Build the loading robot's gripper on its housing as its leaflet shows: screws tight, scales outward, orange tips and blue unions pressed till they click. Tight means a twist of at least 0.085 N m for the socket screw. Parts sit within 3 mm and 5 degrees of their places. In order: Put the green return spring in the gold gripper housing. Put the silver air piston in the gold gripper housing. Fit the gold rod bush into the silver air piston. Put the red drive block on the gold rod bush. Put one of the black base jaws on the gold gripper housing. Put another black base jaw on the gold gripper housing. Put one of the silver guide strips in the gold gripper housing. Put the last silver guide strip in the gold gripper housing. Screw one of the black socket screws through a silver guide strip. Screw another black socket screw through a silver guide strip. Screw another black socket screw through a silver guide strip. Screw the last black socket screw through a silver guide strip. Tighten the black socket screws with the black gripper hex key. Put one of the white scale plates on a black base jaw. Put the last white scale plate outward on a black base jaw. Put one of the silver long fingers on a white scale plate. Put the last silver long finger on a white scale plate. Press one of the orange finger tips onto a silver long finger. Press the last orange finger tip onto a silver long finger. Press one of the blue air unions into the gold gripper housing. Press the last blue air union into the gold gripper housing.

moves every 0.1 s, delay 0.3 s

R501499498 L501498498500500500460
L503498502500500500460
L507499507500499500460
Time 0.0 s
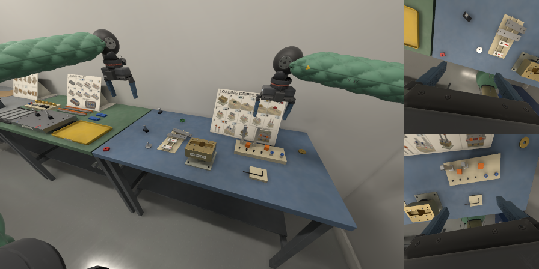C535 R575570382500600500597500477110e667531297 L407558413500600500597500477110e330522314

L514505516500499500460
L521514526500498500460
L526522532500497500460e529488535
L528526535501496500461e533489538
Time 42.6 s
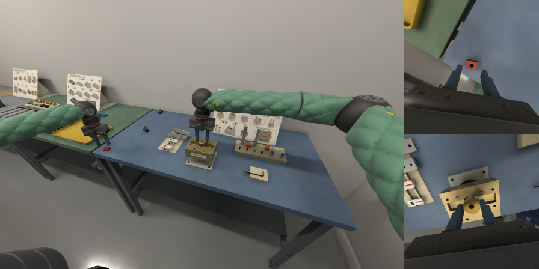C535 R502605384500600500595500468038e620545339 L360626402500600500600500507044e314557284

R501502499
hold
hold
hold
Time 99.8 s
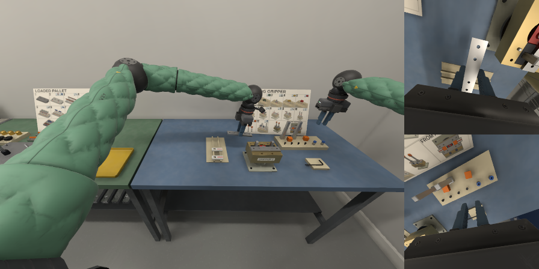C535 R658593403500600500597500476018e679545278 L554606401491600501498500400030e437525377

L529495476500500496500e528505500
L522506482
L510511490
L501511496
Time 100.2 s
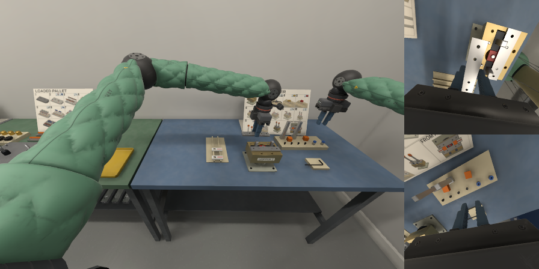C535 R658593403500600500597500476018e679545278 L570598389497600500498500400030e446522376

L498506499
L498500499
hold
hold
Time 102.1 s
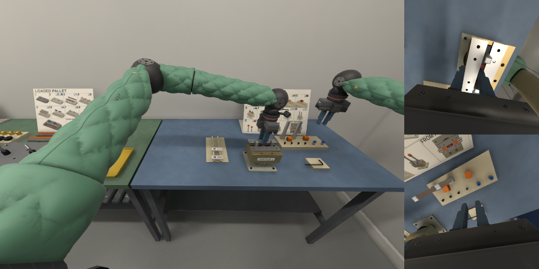C535 R658593404500600500597500476018e679545278 L576606383500600500498500400030e451526377

hold
L498499500500500500510
L498499499500500500506
hold
L499498499
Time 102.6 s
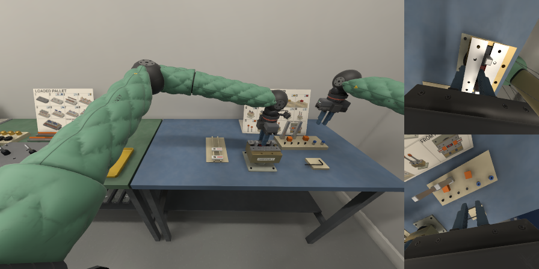C535 R658593403500600500597500476018e679545278 L576607383500600500498500400030e451527377

hold
hold
hold
hold
R494496499 L498492499500501500500
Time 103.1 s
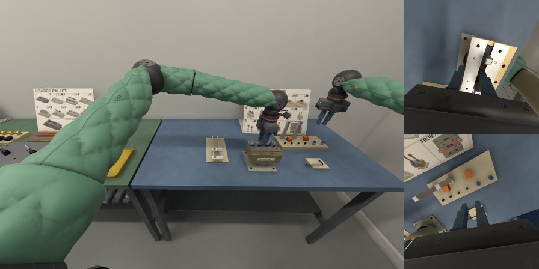C535 R658593404500600500597500476018e679545278 L576607383500600500498500400036e451527377

R488495500500499500500 L498484496501503500500e505497499
R477502501500497500500 L497473489502510500500e503488497
R468512501500495500500 L495464483503519500500e500484496
R462521502500493500500 L488459478505526501500e493483496
R460527503500492500500 L480459476506530502500e486483496
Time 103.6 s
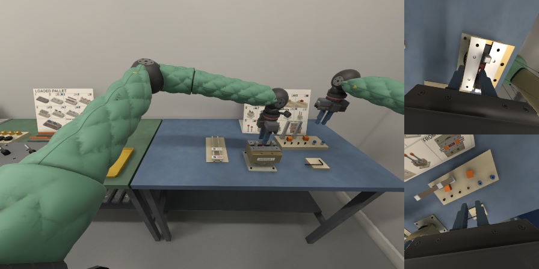C535 R656592404500600500597500477018e678545279 L576604382500600500496500400036e450525377

R460530502500492500500 L471466477506533503500e478485496
R463531502501493500500 L463473478506536504500e471488496
R466532502501493500500 L457481481506537505500e466494497
R473529501500494500500 L455489484506537506500e464498497
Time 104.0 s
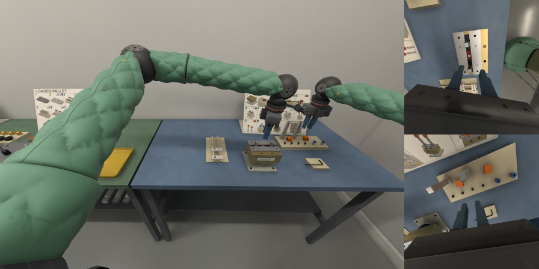C535 R640602405500600500599500486018e676548284 L571588374500600508460507409036e445515375

R483523500 L454495487506537507500e463501497
R492514500500498501500 L454499490506537508500e462503496
R497505500 L455503493506537509500e463504495
R499501499500500500500 L455507495507536510500
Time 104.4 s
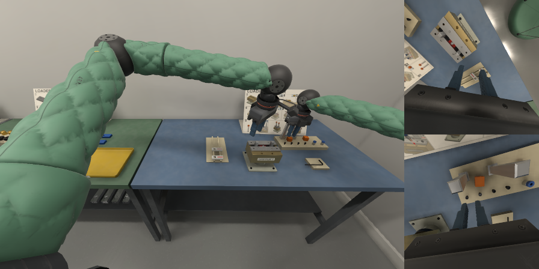C535 R627616406500600500600500497018e674554289 L554580366501599517417510445036e429509372

R499497499 L456509497507535510500
L455512498506536511500
L455514500506536513500e462509491
L455517503507535514500e462508489
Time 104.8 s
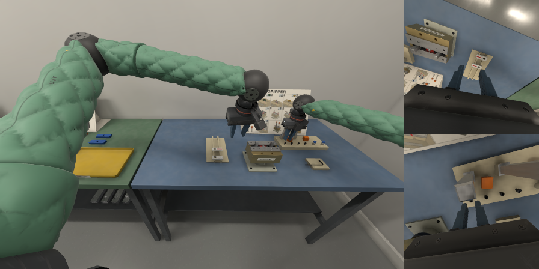C535 R625620407500600500600500498018e674556289 L534581363500596527400501499036e411509369

L455519506507535514500e461513488
L456522508506534515500e461516488
L457526512506532515500e463516487
R499499499 L461528516506529515500e466517488
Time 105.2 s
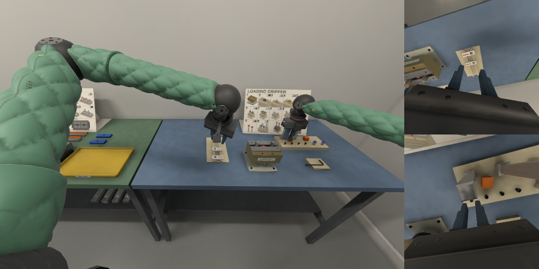C535 R625620407500600500600500498018e674556289 L515588364500593537416480550036e393512364

L468528520505525513500e474517490
L476526522504521511500
L487518518503514508500
L494511512502508505500
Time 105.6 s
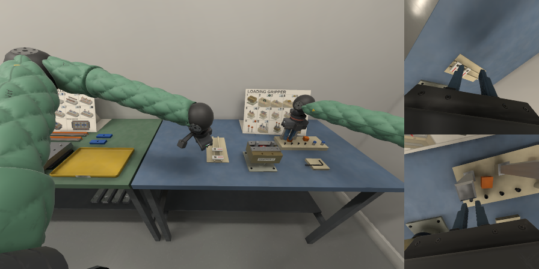C535 R626620407500600500600500498018e674556290 L497600370500589545455459580036e376518358

L499504505
L499500501501501500500
hold
L499499499
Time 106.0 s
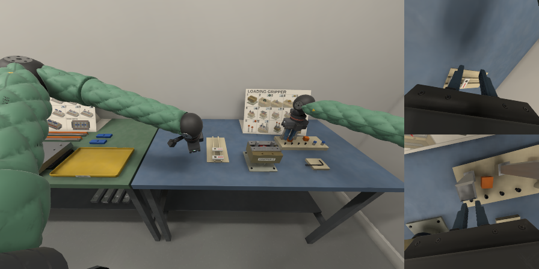C535 R626620407500600500600500498018e674556289 L491609378500587549481452585036e371522356

hold
hold
L500499499
L501499499
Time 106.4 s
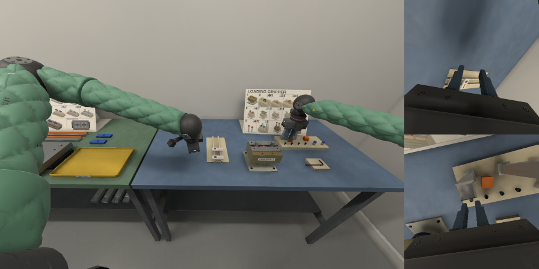C535 R626620407500600500600500498018e674556289 L490609378501587550482451585036e370523356

hold
hold
hold
hold
hold
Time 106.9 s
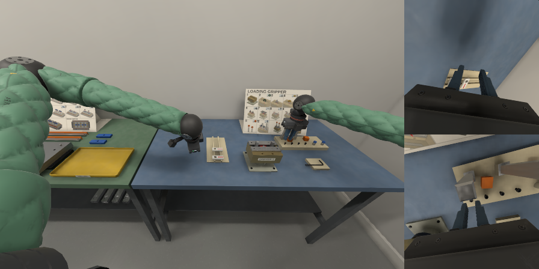C535 R626620407500600500600500498018e674556289 L491609378501587550482451585036e371523356

hold
R499506499
R498514499
R499516499
R499513499
R499508499
R499503499
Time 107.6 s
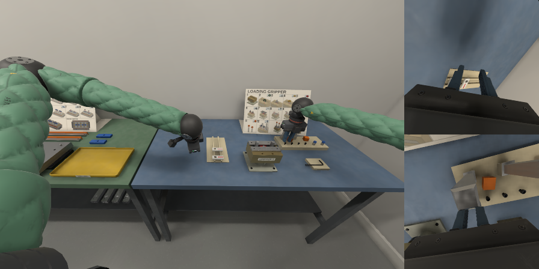C535 R625624407500600500600500498018e674557290 L491609378501587550481451585036e371523356

R499500499
hold
hold
hold
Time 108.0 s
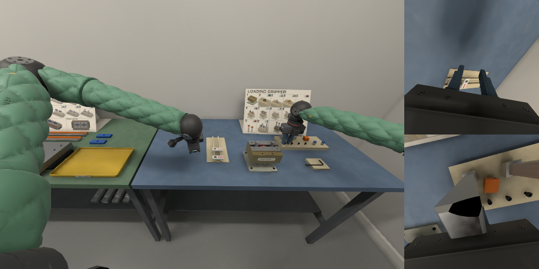C535 R625628407500600500600500498018e674559290 L491609378500587550481451585036e371523356

R500499499500500500482
hold
hold
hold
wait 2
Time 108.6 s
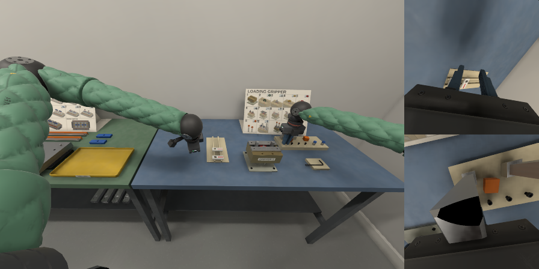C535 R625628407500600500600500498009e674559290 L491609378500587550481451585036e371523356

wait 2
R499491499 L499499499500500500480
R498483499
R495472497500499500500
R490464494500497500500
R479461488500494500500
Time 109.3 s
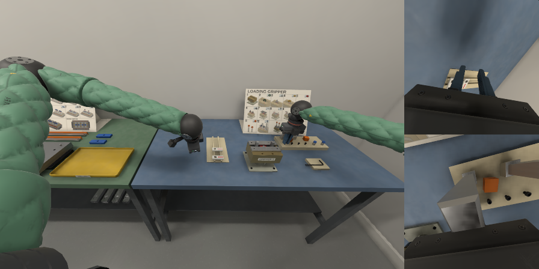C535 R625626407500600500600500498008e674559290 L491609378500587550482451585019e371523356

R468464482500491500500
R463468479500490500500
R461470478500489500500e495487507
R460473478499487500500 L500499499
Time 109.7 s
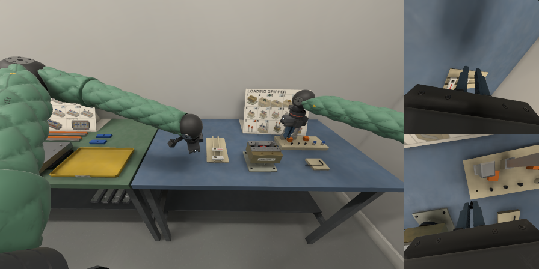C535 R620613404500600500600500503008e674554289 L491609378500587550482451585016e370523356

R459473477499487500500
R458475476500487500500
R457477476500486500500
R457480475499486500500
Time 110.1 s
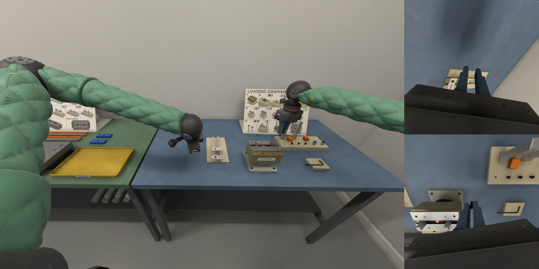C535 R602599394500600500597500523008e674548289 L491609378500587550482451585016e371523356

R456483475499487501500
R455489475500488501500e487494517
R456496475500488500500
R463509479500490500500
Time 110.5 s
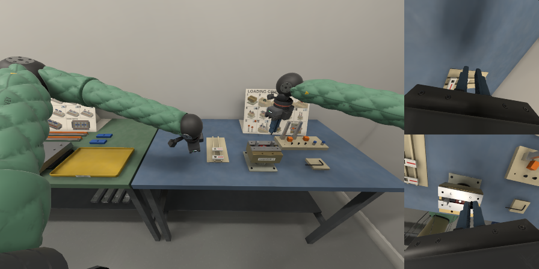C535 R583590384501600500591499542008e672544293 L491609378500587550481451585016e371523356

R473522484499493501500
R486522491499495501500
R496515496
R500507498
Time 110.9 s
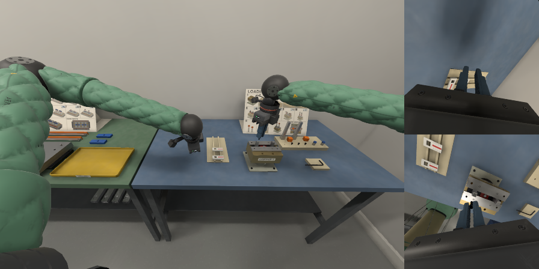C535 R566592374500600500583499556008e668543299 L491609379501587550481451585016e371523357

R500501499501500500500
R500498499
hold
hold
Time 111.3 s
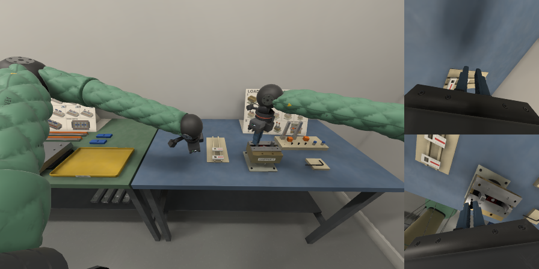C535 R563598373500600500581501559008e666547300 L491609378500587550481451585016e371523356

hold
R501499499
hold
R501499499
hold
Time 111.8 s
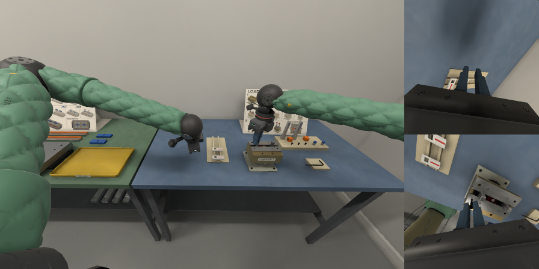C535 R563598373500600500581500559008e666547300 L491609378501587550481451585016e371523356

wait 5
R500503498
R500508497
R500508498
R500505499
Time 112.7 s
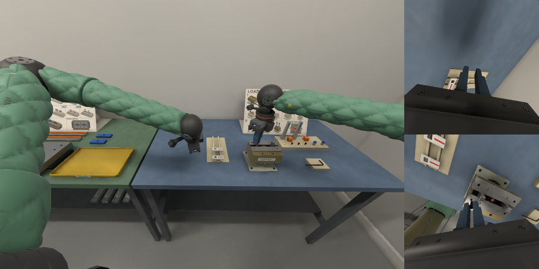C535 R564598373500600500581500559008e667547300 L491609378501587550481451585016e371523356

R500504499
R500504498
R500502498
R500500499
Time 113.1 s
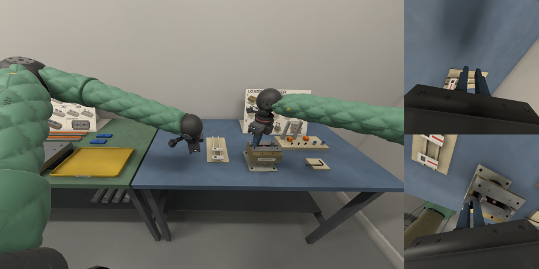C535 R564602373500600500581500559008e667549300 L491609378501587550481451585016e371523356

hold
hold
R500504499
R500510499
R500507499
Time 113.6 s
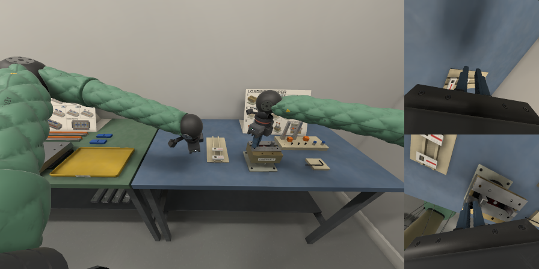C535 R564603372500600500581500559008e667549300 L491609378501587550481451585016e371523356

R500501499
hold
hold
R500500499500522500500e496499504
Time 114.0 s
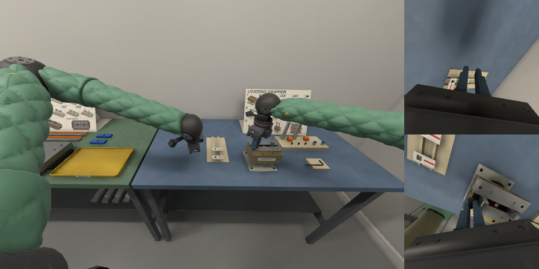C535 R564606373500600500581500559008e667551300 L491609378501587550481451585016e371523356

R500500499500545500500
R500500499500553500500
R500500499500553500500e498501503
R500500499500552500500
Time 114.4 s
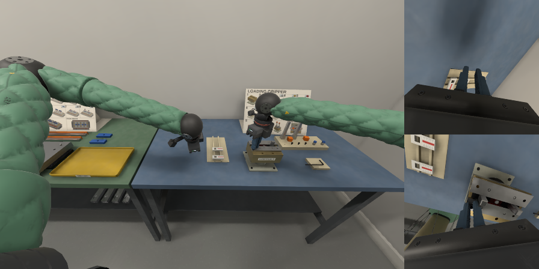C535 R564605373500600500592500540008e667549300 L491609379500587550481451585016e371522356

R500500499500553500500
R500500499500552500500e499501502
R501500499500552500500
R501500499500552499500
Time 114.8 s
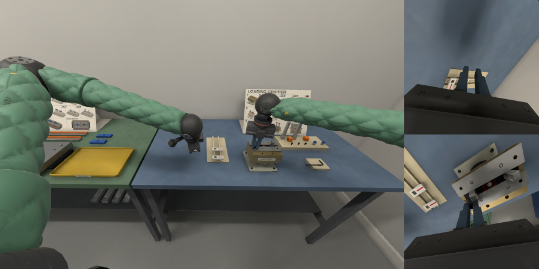C535 R564606373500600500592500461008e667549300 L491609379501587550481451585016e371523357

R501500499500552499500e498501503
R500500499501553500500
R501500499501552500500
R501500499500552500500e497499503
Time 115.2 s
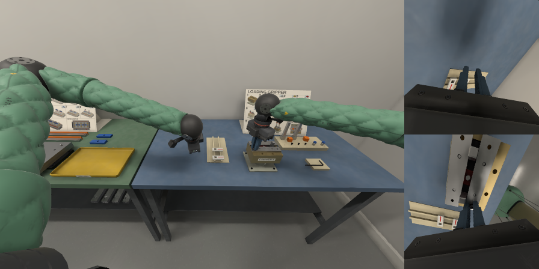C535 R564607373500600499536499407008e667549300 L491610379501587550481451585016e371523357

R501500499500553500500
R501500499500552499500
R501500499500552499500
R501500499501553500500e497499503
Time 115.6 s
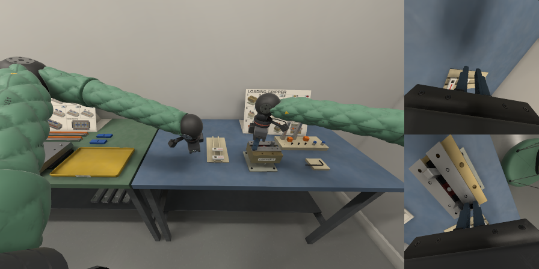C535 R564606373500600500457500410008e667548300 L491609379501587550481451585016e371523357

R501500498501552500500
R501500498500551500500
R501499498500552500500
R501499498500553499500e498499503
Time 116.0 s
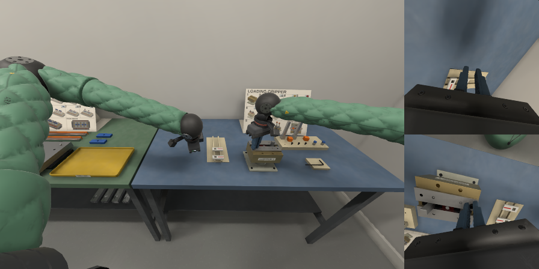C535 R564606373500600500405500468008e667547300 L491609379501587550481451585016e371523356

R500500498500552500500
R500500498500552500500e498500503
R500500498500552500500
R500500498500552500500e496499504
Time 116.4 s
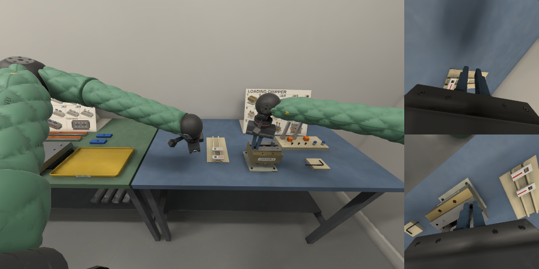C535 R564606373500600500411500546008e667547300 L491609378501587550481451585016e371523356

R500499498499552500500
R500499498500553500500
R500499499500548500500
R500499499500530500500e497501504
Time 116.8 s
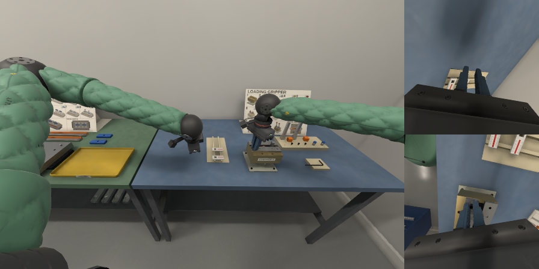C535 R564606373500600500471499596008e667545300 L491610378501587550481451585016e371523357

R500499499500509500500
hold
R500499499500500500500
R500499499500500500510
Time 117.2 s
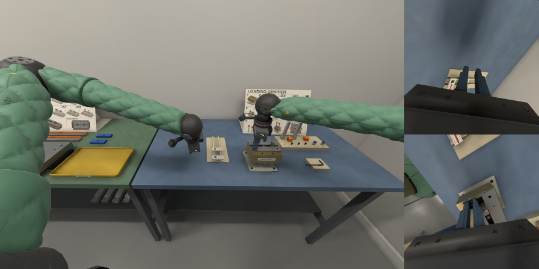C535 R564606373500600500527500596008e667545300 L491609378501587550481451585016e371523356

R500499499500500500505
hold
R500499499
hold
hold
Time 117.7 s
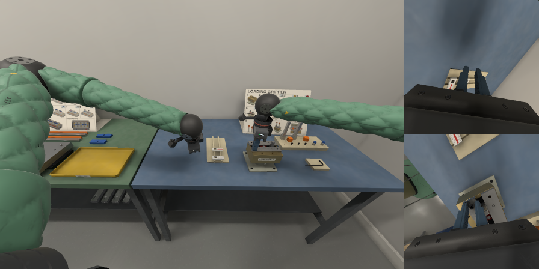C535 R564606373500600500527500596016e667544300 L491610378501587550481451585016e371523356

R500498498500496500500
R500498498500479500500
R500498499500460500500e498503503
R500498499500452500500
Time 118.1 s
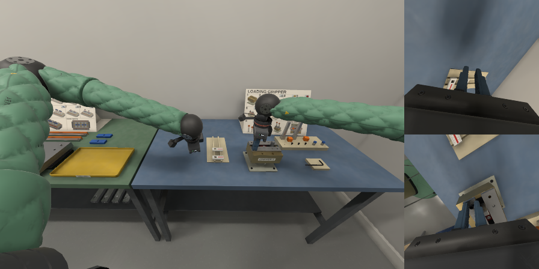C535 R564607373500600500527500596013e667544300 L491610378501587550481451585016e371523356

R500498499500449500500
R500498499500449500500e498504503
R500498499500450500500
R500497499500449500500
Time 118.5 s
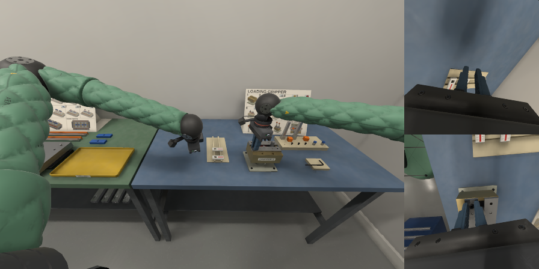C535 R564606373500600500477500597013e667545300 L491609378501587550481451585016e371523356

R501498499500450500500
R501499499500450500500e499503502
R500499499500449500500
R499498499500449500500
